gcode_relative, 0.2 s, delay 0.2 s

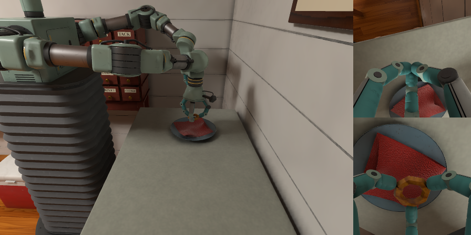R 627 -40 89, 0 -1 -100, -95 -31 0, 45, tips 0 -32 133, 26 15 133, -26 14 133. L 630 201 139, 17 13 -98, 93 30 21, 0, tips 0 6 146, 6 -5 147, -7 -5 147. Camera 584 -812 500, -3 88 -47, 100 4 1

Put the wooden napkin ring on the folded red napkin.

T1 G91 G1 X-0.2 Y5.3 Z-18.7 A-0.2 B0.3 C0.4 S30.4
